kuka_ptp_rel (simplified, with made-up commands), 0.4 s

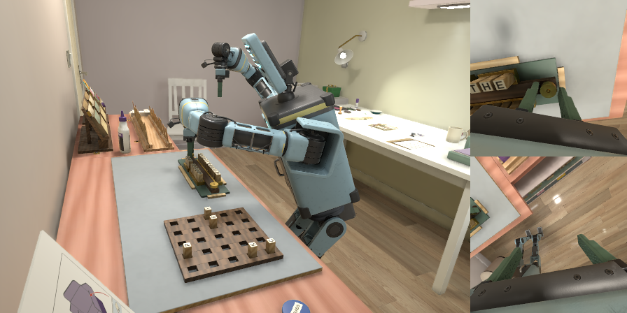R joints 167 62 -105 105 -56 115 -132, 365 -350 1257, 0 0 -100, 0 -100 0, 110. L joints 121 5 -89 81 -82 93 75, 485 -40 1036, 0 0 -100, -2 -100 0, 39. Torso joints 440. Base. Camera 355 1267 1509, -5 -94 -35, -100 3 4

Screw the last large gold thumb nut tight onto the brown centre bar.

L: PTP_REL {A1 1.11, A2 -0.03, A3 -1.57, A4 -0.26, A5 1.45, A6 -1.22, A7 46.59}
